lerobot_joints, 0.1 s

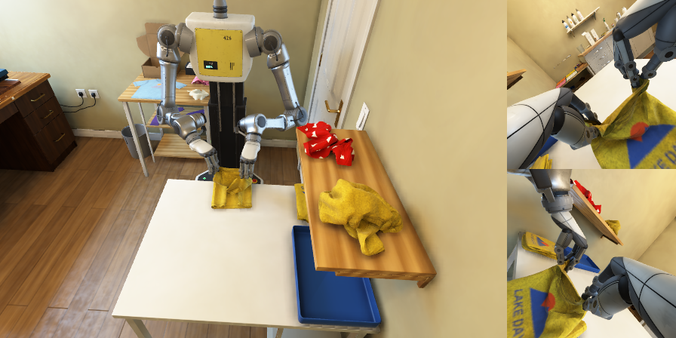R joints 11 10 -36 114 18 -53 -2, 562 25 922, 29 31 -91, 62 66 42, 0, tips 17 41 135, 26 53 135, 6 54 137, -11 51 132. L joints 10 27 -39 119 -3 -72 44, 559 157 900, 18 -2 -98, -97 14 -18, 0, tips 18 -48 132, 28 -62 137, 5 -58 136, -11 -52 131. Torso joints 832. Base. Camera 1436 205 1697, -76 -1 -65, -5 100 4
{"right_j1.pos": 10.8, "right_j2.pos": 10.5, "right_j3.pos": -35.6, "right_j4.pos": 113.9, "right_j5.pos": 18.4, "right_j6.pos": -53.3, "right_j7.pos": -2.1, "right_grip.pos": 0, "right_thumb_x.pos": 17.0, "right_thumb_y.pos": 41.4, "right_thumb_z.pos": 134.7, "right_index_x.pos": 26.3, "right_index_y.pos": 52.8, "right_index_z.pos": 135.3, "right_middle_x.pos": 6.1, "right_middle_y.pos": 53.8, "right_middle_z.pos": 136.7, "right_ring_x.pos": -11.2, "right_ring_y.pos": 51.4, "right_ring_z.pos": 131.6, "left_j1.pos": 10.4, "left_j2.pos": 27.4, "left_j3.pos": -39.3, "left_j4.pos": 119.2, "left_j5.pos": -3.4, "left_j6.pos": -71.7, "left_j7.pos": 43.9, "left_grip.pos": 0, "left_thumb_x.pos": 18.3, "left_thumb_y.pos": -48.2, "left_thumb_z.pos": 132.3, "left_index_x.pos": 27.7, "left_index_y.pos": -61.6, "left_index_z.pos": 136.5, "left_middle_x.pos": 5.0, "left_middle_y.pos": -58.4, "left_middle_z.pos": 135.5, "left_ring_x.pos": -11.1, "left_ring_y.pos": -52.4, "left_ring_z.pos": 131.4, "t1.pos": 831.7, "forward.pos": 0.0, "left.pos": 0.0, "turn_left.pos": 0.0}

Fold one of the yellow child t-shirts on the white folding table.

{"right_j1.pos": 15.5, "right_j2.pos": 11.9, "right_j3.pos": -38.2, "right_j4.pos": 109.4, "right_j5.pos": 17.2, "right_j6.pos": -55.8, "right_j7.pos": 3.5, "right_grip.pos": 0, "right_thumb_x.pos": 22.9, "right_thumb_y.pos": 83.0, "right_thumb_z.pos": 112.8, "right_index_x.pos": 17.8, "right_index_y.pos": 29.9, "right_index_z.pos": 124.0, "right_middle_x.pos": 5.2, "right_middle_y.pos": 39.1, "right_middle_z.pos": 128.3, "right_ring_x.pos": -11.2, "right_ring_y.pos": 51.9, "right_ring_z.pos": 131.6, "left_j1.pos": 11.9, "left_j2.pos": 27.3, "left_j3.pos": -39.2, "left_j4.pos": 116.2, "left_j5.pos": -0.7, "left_j6.pos": -71.3, "left_j7.pos": 43.2, "left_grip.pos": 0, "left_thumb_x.pos": 22.3, "left_thumb_y.pos": -81.3, "left_thumb_z.pos": 113.3, "left_index_x.pos": 19.9, "left_index_y.pos": -35.5, "left_index_z.pos": 123.9, "left_middle_x.pos": 5.4, "left_middle_y.pos": -45.5, "left_middle_z.pos": 128.7, "left_ring_x.pos": -11.1, "left_ring_y.pos": -52.3, "left_ring_z.pos": 131.4, "t1.pos": 831.9, "forward.pos": 0.0, "left.pos": 0.0, "turn_left.pos": 0.0}
